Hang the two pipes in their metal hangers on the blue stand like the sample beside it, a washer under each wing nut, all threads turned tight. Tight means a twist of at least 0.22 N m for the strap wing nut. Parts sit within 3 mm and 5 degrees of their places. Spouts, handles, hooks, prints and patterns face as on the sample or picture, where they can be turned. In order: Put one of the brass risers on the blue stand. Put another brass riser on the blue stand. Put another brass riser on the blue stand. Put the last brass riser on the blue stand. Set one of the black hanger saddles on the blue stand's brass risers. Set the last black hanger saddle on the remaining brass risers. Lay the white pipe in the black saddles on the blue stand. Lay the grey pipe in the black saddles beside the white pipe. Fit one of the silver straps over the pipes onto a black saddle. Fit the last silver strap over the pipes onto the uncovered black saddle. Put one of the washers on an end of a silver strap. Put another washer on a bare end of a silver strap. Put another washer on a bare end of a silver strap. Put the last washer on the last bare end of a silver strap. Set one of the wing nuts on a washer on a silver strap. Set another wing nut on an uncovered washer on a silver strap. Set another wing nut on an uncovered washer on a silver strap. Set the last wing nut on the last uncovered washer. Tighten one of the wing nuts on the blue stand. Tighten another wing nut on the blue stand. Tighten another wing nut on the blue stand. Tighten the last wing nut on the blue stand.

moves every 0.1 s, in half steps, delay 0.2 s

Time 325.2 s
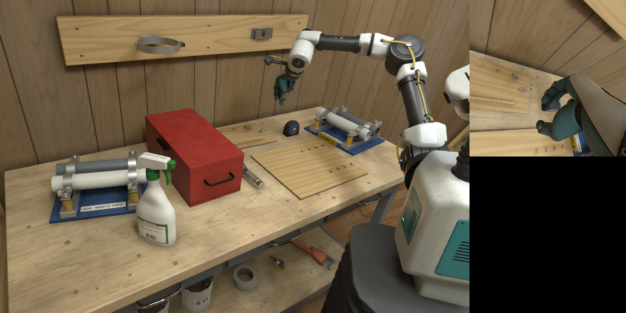C532 R552609538500600500490500600031t515524625i524569625m507570625r490540566l478539559e628548489

hold
hold
hold
hold
R497502512500494500500
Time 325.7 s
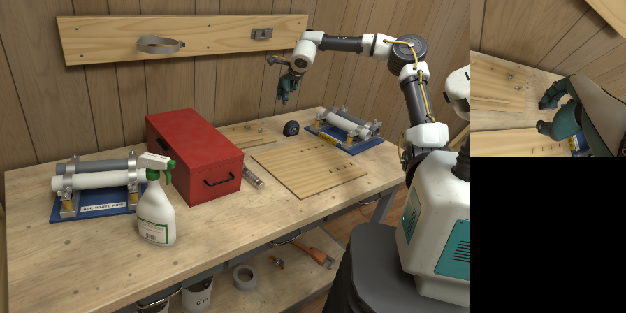C532 R553609539501600500491500600031t515524625i524569625m507570625r490540566l478539559e631548489

R486512529500488500500
R474532552500480500500
R467550567502476501500
R464572579502472501500
R461586582501470503500
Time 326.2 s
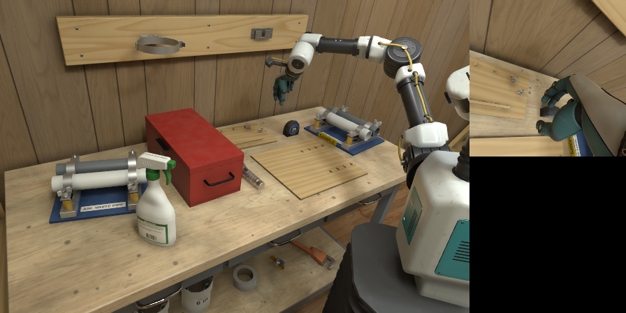C532 R550613546501600500482501598031t515524625i524569625m507570625r490540566l478539559e629551491

R465598577501470503500
R470604569501474503500
R479604551502480501500
R484598535502486501500
R492578516
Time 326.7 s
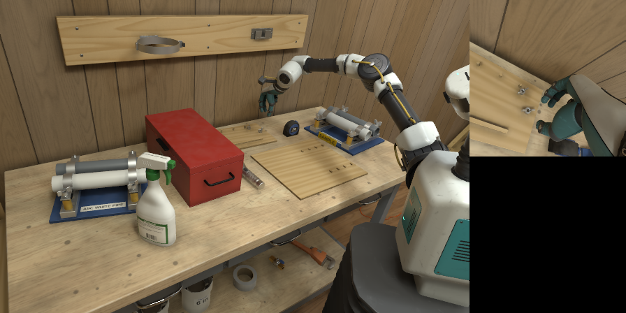C532 R542636565501600499460501592031t515524625i524569625m507570625r490540566l478539559e616565498

R497554505502496504500
R501526498
hold
R502498497500500500500
hold
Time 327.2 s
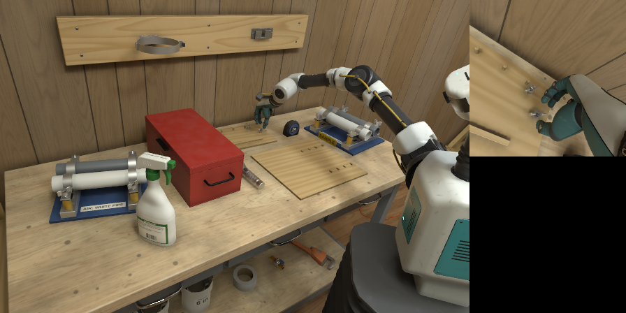C532 R540651569500600500455500589031t515524625i524569625m507570625r490540566l478539559e610575500

hold
hold
R502510494
R500524493
R499532494
R500528496
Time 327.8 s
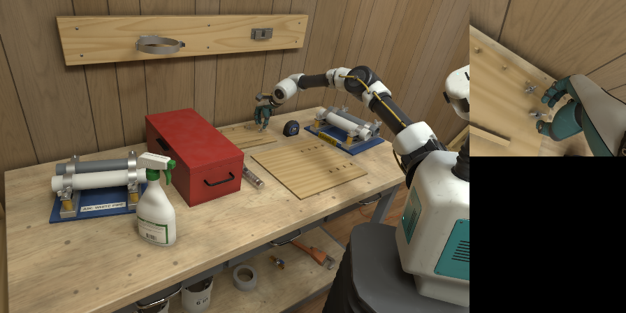C532 R540652569500600500455500589031t515524625i524569625m507570625r490540566l478539559e610576500

R502514497
hold
hold
Rt500507500i500496500m500495500
hold
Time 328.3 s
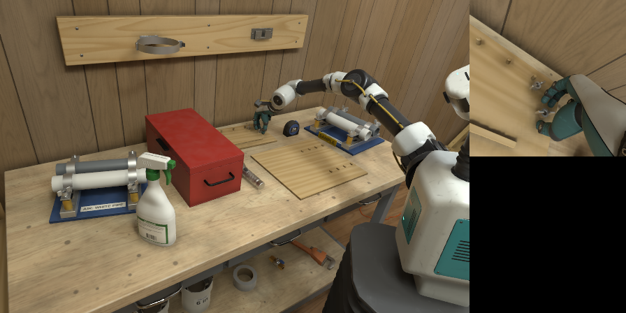C532 R539658569500600500455500589031t515524625i524569625m507570625r490540566l478539559e608578500

Rt500506500i500496500m500494500
Rt500506499i500496500m500494499
Rt500506500i500496501m500494500
Ri500495500m500495500
Rt500499500i500494500m499500500
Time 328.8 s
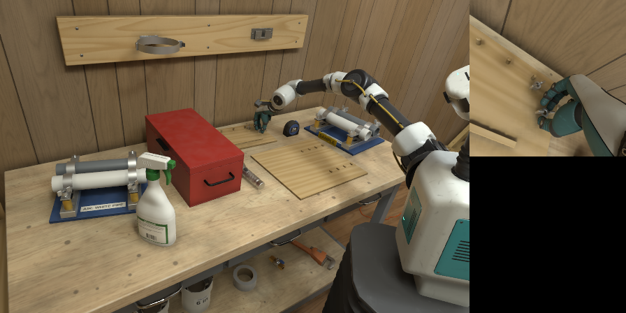C532 R539658569500600500455500589015t515532624i524564625m507562625r490540566l478539559e608578500

Ri500493499m500501499
Ri500494500
Rt500502500i499498500
Rt501508498i499499499m500497499
Rt501511497i499498498m500496499r500500497l501500497
